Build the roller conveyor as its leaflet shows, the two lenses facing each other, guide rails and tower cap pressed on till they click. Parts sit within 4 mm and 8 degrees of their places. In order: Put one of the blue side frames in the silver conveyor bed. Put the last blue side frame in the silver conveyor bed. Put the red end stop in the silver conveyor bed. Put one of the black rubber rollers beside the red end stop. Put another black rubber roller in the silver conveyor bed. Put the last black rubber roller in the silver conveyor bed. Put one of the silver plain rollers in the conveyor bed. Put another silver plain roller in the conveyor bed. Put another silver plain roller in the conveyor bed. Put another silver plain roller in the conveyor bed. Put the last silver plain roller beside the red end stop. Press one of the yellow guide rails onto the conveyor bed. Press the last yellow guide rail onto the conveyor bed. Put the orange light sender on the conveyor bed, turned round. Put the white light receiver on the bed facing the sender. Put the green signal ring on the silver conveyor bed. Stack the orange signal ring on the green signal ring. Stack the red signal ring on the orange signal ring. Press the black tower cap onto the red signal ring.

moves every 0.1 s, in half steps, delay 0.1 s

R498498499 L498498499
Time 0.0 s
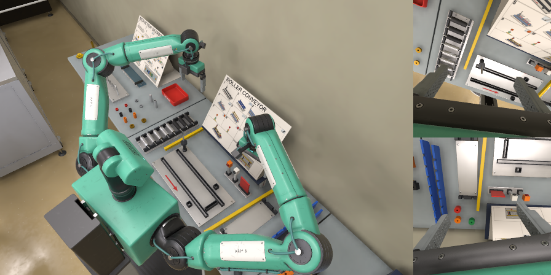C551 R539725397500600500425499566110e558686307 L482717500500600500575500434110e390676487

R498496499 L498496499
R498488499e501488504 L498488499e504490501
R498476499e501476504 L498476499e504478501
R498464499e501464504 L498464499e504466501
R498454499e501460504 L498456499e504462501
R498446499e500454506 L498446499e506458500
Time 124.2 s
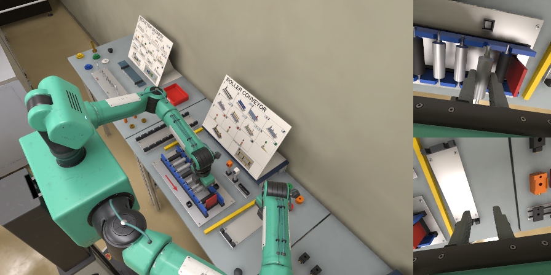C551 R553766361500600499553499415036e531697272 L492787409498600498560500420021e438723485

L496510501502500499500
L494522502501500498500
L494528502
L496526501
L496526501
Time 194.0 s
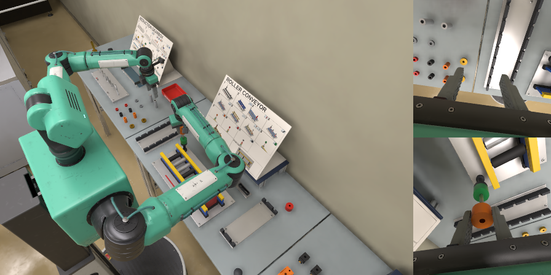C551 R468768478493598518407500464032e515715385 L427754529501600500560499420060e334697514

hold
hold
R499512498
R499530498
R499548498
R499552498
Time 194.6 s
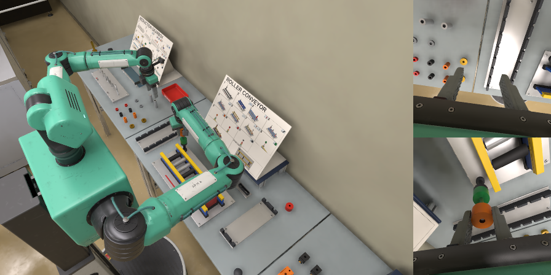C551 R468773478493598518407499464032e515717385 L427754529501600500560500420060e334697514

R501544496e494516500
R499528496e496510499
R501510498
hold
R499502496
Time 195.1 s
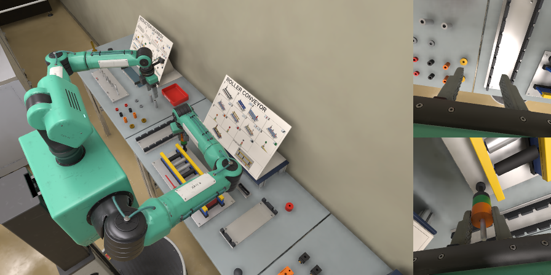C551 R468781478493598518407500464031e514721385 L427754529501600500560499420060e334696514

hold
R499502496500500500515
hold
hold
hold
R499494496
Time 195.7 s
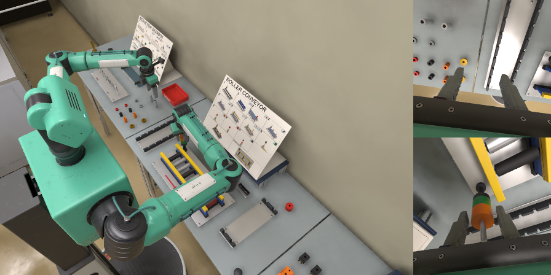C551 R468781478493598518407500464046e514721385 L427754529501600500560499420060e334697514

R499482498
R501468498
R501442498
R501424496
R506422490
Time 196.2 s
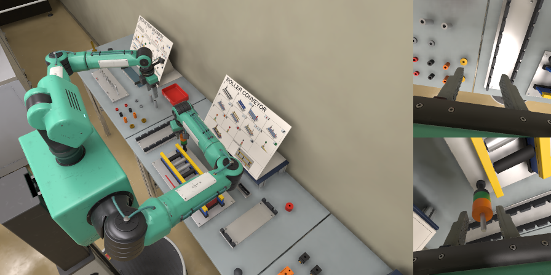C551 R468775478493598518407500464046e515719385 L427754529501600500560499420060e334697514

R515434479500502500508
R539454454498506501500e537476463
R565472428499510502500e554484435
R583490412497516503500e560494417
R594500405495524504500
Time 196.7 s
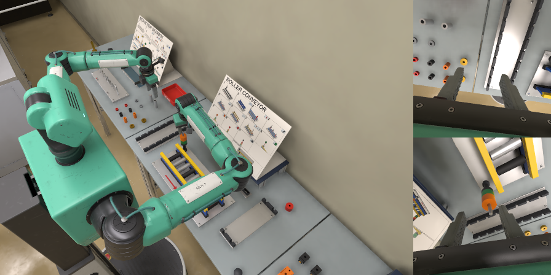C551 R475761470493598518405499468054e523711377 L427754529501600500560499420060e334696514

R597508408492528502500
R597514410490530503500
R599516414490530503500
R603518415492530502500e530500408
R603518417494530502500e526496408
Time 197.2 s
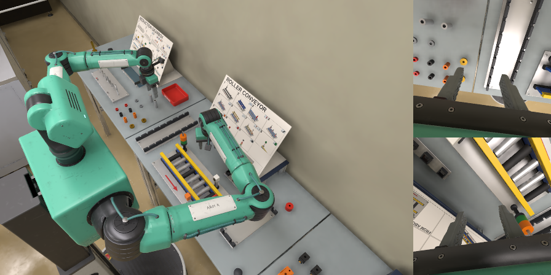C551 R501763447494599513400495492054e536713352 L427754529501600500560499420060e334697514

R606520418494530500500
R606522420492530500500
R608524424492530500500
R607524429494530500500
R611526429494530500500e504496441
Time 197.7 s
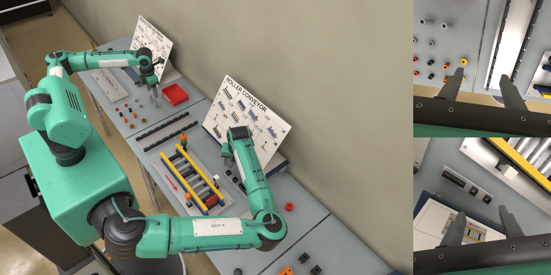C551 R528769427496600509402495519054e541713329 L427754529501600500560499420060e334696514

R612528431494530500500
R612528433494530500500
R613530435494530500500
R614532439493530498500
R614536441495528497500e500500494
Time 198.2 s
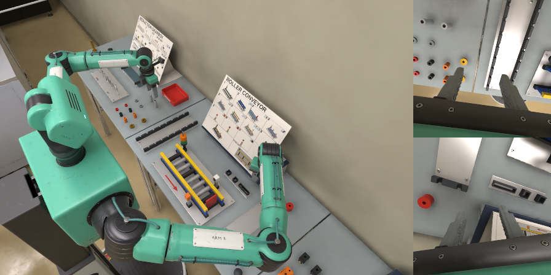C551 R558776410497600504411496545054e541713316 L427754529501600500560499420060e334697514

R612538446495526497500
R602538455497520497500
R588540465497512497500
R558536477499506498500
R530528488
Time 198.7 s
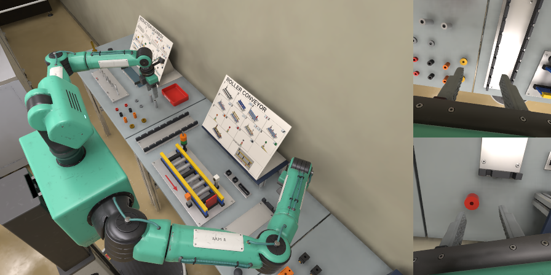C551 R585786398499600500421499562054e541715317 L427754529501600500560500420060e334697514

R509514495
hold
hold
hold
hold
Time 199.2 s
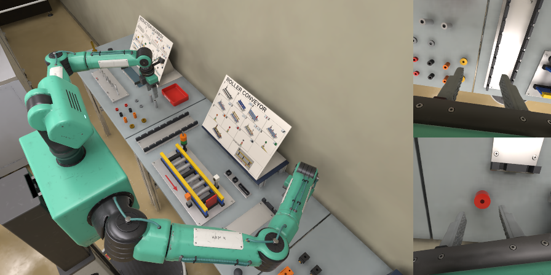C551 R589790396499600500422499563054e540717318 L427754529501600500560500420060e334697514

hold
R498500501
hold
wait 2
R497510497
R496524495
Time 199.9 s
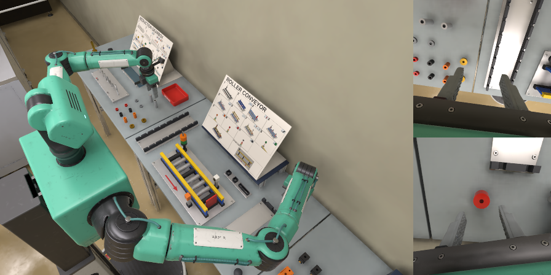C551 R589791396500600500422499563054e540717319 L427754529501600500560500420060e334697514

R496540495
R496550495
R497552497
R498542499
R499532498
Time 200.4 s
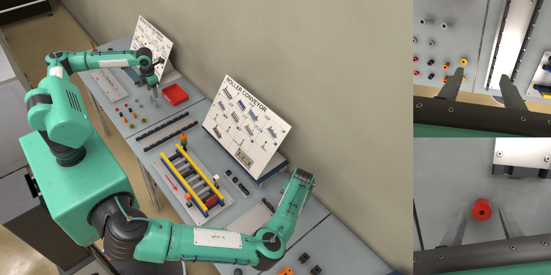C551 R589802396499600500422499563054e539722320 L427754529501600500560500420060e334697514

R499522496
R499512496
hold
hold
R498498499499500498460
R498498499499500498460
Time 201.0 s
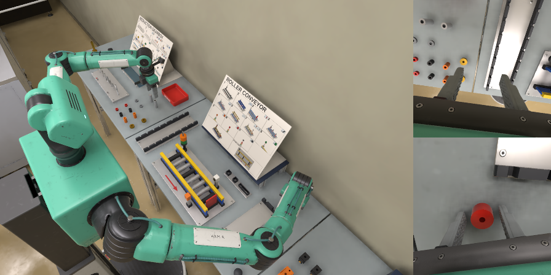C551 R589807396499600500422499563054e538725322 L427754529501600500560500420060e334697514

R499498498500500500460
R499498498500500500468
hold
hold
hold
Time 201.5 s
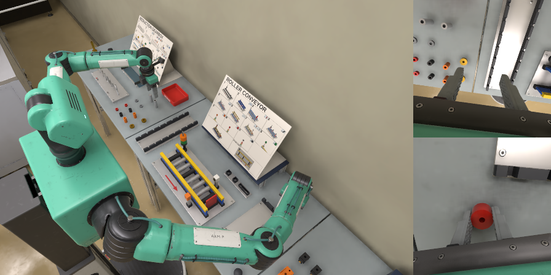C551 R589807396500600500422500563032e538725322 L427754529501600500560500420060e334697514

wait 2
R499484498e504488505
R495468497
R477450500
R451440501501496502500
R419436508501490502500
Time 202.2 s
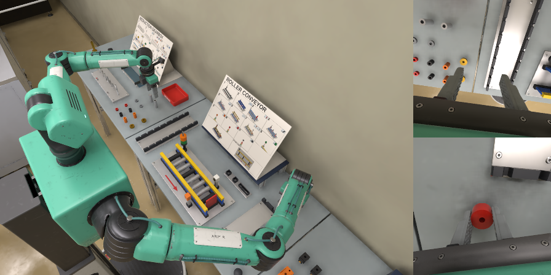C551 R587801396500600500422500563032e539721319 L427754529501600500560500420060e334696514

R394440513501484502500
R380444523500478500500e504478478
R378448530500472500500
R377454536501470502500
R378456540501470502500
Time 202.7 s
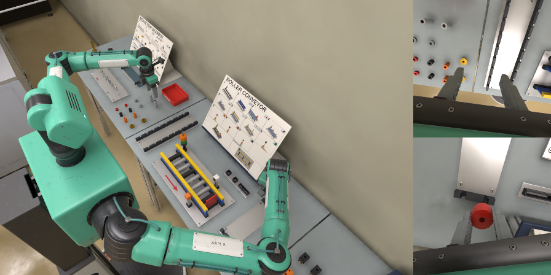C551 R558785402501600500412501547032e540715311 L427754529501600500560500420060e334697514

R381456548501470502500
R382458552499470502500e504494559
R383462558498472501500e503492570
R386462561500472500500e499494579
R390464566501470502500e495498587
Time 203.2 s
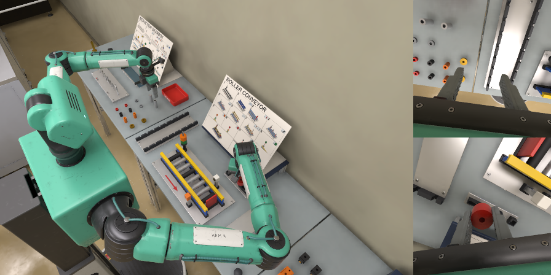C551 R528775415501600500403501523032e541714325 L427754529501600500560500420060e334696514

R393464570501470502500e490496598
R398466574500472500500e484494606
R399466578500472500500e477492610
R403468583500470500500e469492612
R406468587502470499500e462488615
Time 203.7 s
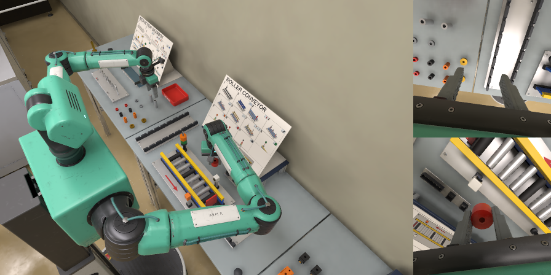C551 R501766435500600499400500497032e536712352 L427754529501600500560500420060e334696514

R409472592502472499500e453488615
R414474595502472499500e444486613
R418476600500472500500e434488612
R424482600502474501500e430486605
R434490597502482501500
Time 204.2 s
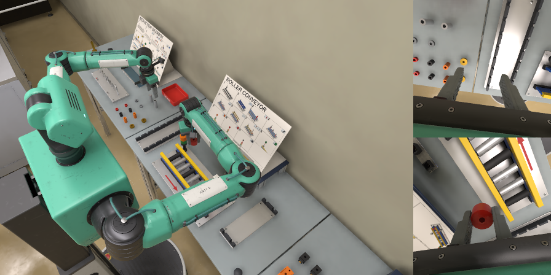C551 R478760460500600499404500471032e521708381 L427754529501600500560500420060e334696514

R450496587502490499500
R465506562502494499500
R483514534
R497510511
hold
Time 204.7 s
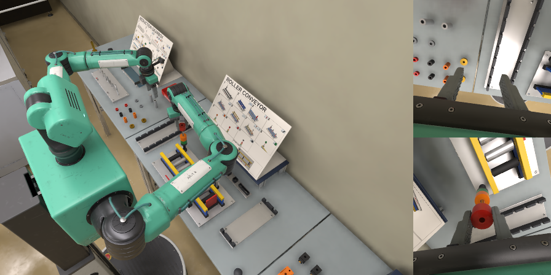C551 R468761477500600500407500464032e510708393 L427754529501600500560499420060e334697514

R501498498
hold
R499500496
R498508494
R498516494
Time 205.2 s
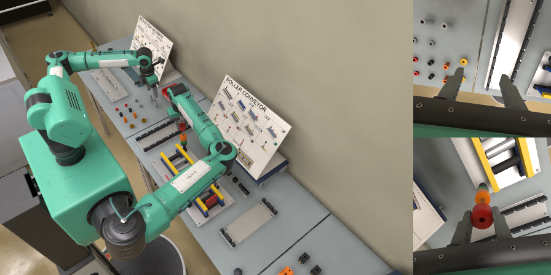C551 R468762478500600500407500464032e509708394 L427754529501600500560499420060e334697514

R500520494
R501520496
R499520496
R499516498
R499508498
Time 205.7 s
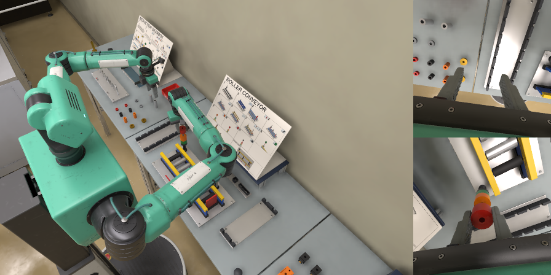C551 R468767477500600500407500464032e509711393 L427754529501600500560500420060e334697514

hold
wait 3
R500498494
hold
hold
hold
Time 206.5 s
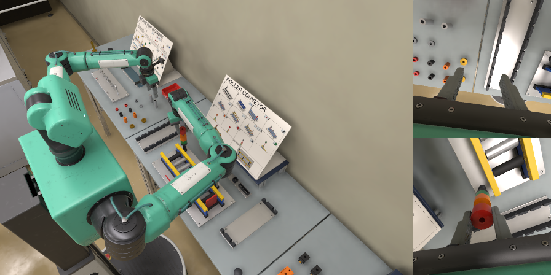C551 R468768477500600500407500464032e509712393 L427754529501600500560499420060e334697514

R501506496
R501516496
R501524496
R501526496
R501522496
R501516496
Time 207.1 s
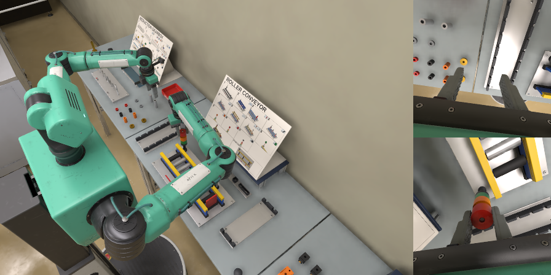C551 R468772477500600500407500464032e508714393 L427754529501600500560499420060e334697514

R501508496
hold
hold
hold
R500498494500500500514
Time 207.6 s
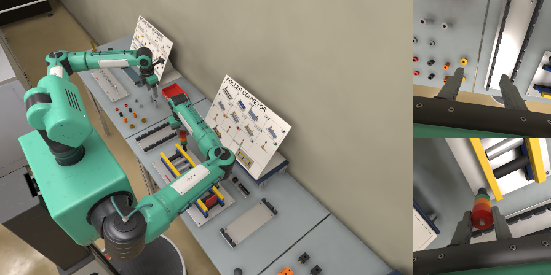C551 R468775477500600500407500464032e508715393 L427754529501600500560499420060e334697514

hold
hold
R499498498
R498490499
R499476498e501484504
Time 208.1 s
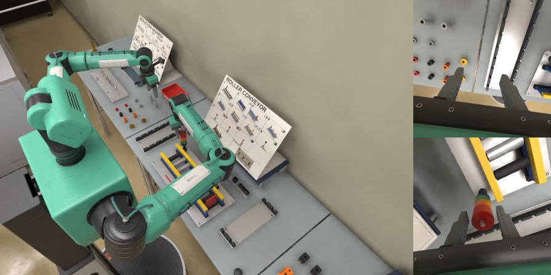C551 R468775477500600500407500464046e508715392 L427754529501600500560500420060e334697514

R501458496e505474503
R502442493e507468502
R509440473
R521452442500504500500
R535472409500508500508
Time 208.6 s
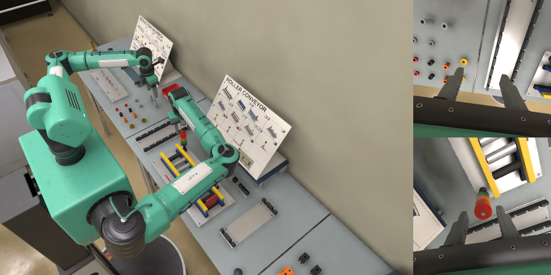C551 R469763474500600500407500464046e511709391 L427754529501600500560499420060e334696514

R545488386500512500500
R549500372500516500500e573508398
R548508368498520501500e569510389
R547512371499520502500e559510386
R547516371499520502500
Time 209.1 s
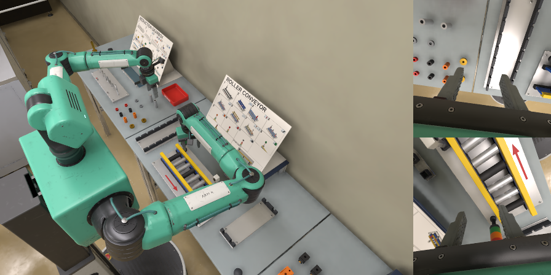C551 R481762444500600501403501477054e529710368 L427754529501600500560499420060e334697514

R549516370498522501500
R549520370498522501500
R549522370498522501500
R549522370498522501500
R549522370498522501500
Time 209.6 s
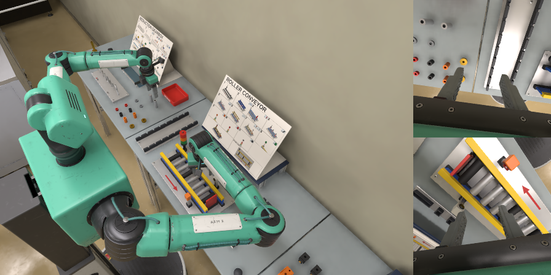C551 R494767412500600501400500496054e540713335 L427754529501600500560499420060e334697514

R549524372498522501500e498494351
R547526372500522500500e486486352
R547526372500522500500
R547526372498520501500
R547528372498520501500
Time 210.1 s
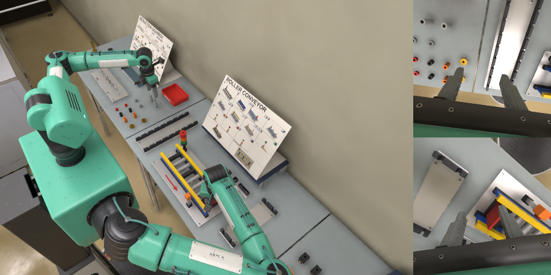C551 R508774376500600501401500517054e536711287 L427754529501600500560499420060e334697514

R546528375500522500500
R548530374500522500500
R547534377498520501500
R547536377498520501500
R544540384499516498500
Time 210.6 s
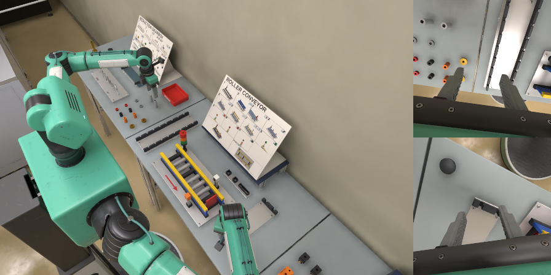C551 R521783344499600500406499535054e519702255 L427754529501600500560500420060e334697514

R540540397499510498500
R530540421500506500500
R518534451
R508522477
R502508491
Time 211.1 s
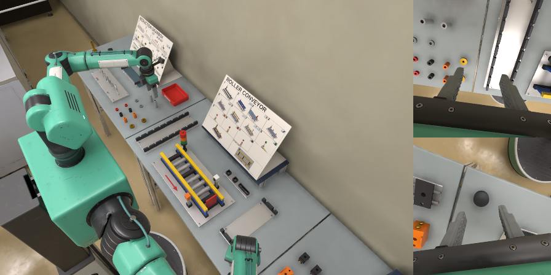C551 R528792327499600501408499540054e509696245 L427754529501600500560500420060e335697514

hold
hold
hold
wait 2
R499500502
hold
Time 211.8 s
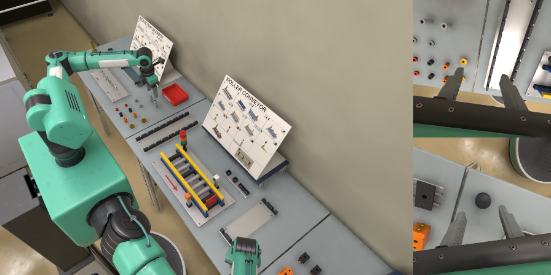C551 R528792326499600500408499540054e509696245 L427754529501600500560500420060e335697514

hold
hold
R496510501
R496522501
R496538499
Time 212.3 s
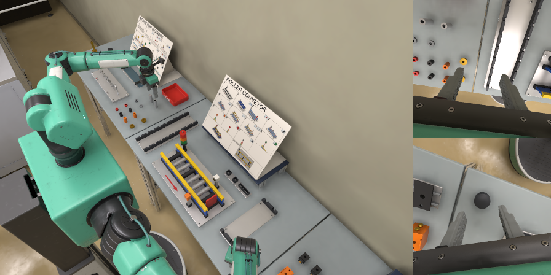C551 R527795327499600500408499540054e510697246 L427754529501600500560500420060e334697514

R498548499
R498550499
R498540499
R498530501
R498522501
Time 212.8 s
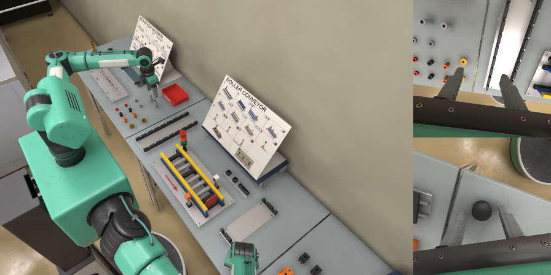C551 R527805327499600500408499540054e513701249 L427754529501600500560500420060e335697514

R498512499
hold
hold
R499498498499500498460
R500500500499500498460
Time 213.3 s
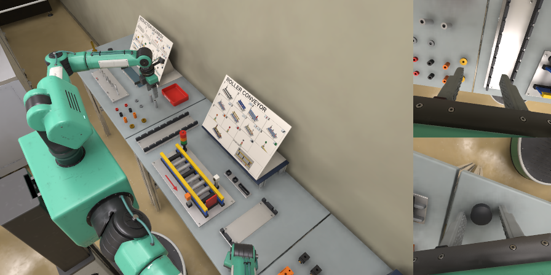C551 R527808327500600500408500540054e514703250 L427754529501600500560500420060e334697514

R498500501500502500460
hold
R499498498500500500500
R499498498500498500460
hold
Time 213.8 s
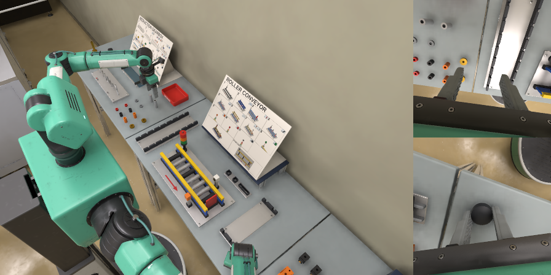C551 R527808327500600500409500541033e514703250 L427754529501600500560500420060e334697514

R498498499
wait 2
R498484499
R497468503
R490448524
R479436552500496500500e517500518
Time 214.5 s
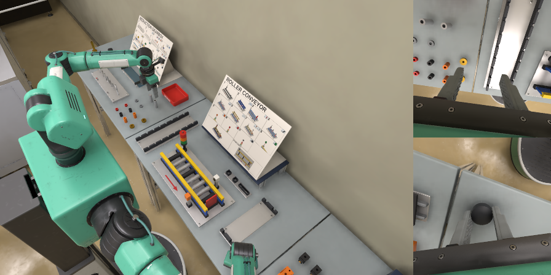C551 R527804328500600500408500540033e513701249 L427754529501600500560500420060e334697514

R467434584500490500500e539512543
R459438607500482500500
R452446619500476500500
R450452620500474500500
R449454622500472500500
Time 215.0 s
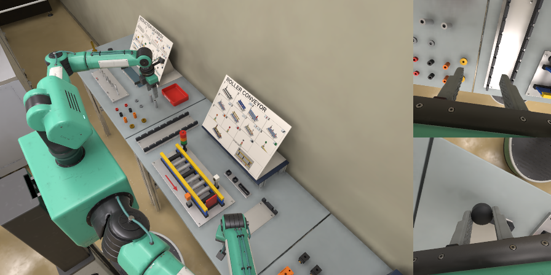C551 R519789349500600500404500530033e523706261 L427754529501600500560500420060e335697514

R451456622500472500500e564530632
R450458624500470500500e558522642
R452462624502470499500e545520645
R452464624502472501500e533514649
R450464624501472502500
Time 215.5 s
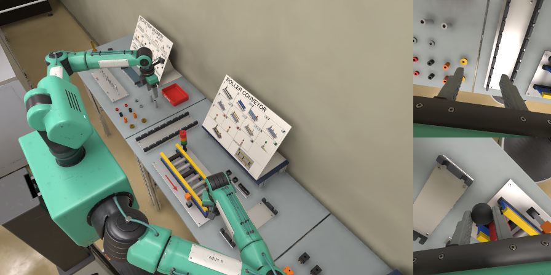C551 R505778385500600500400500501033e539714303 L427754529501600500560500420060e334697514

R449464622500472500500
R449466622502472499500
R452466624502472499500
R452468624502470499500e480488643
R450468624502470499500e470484639
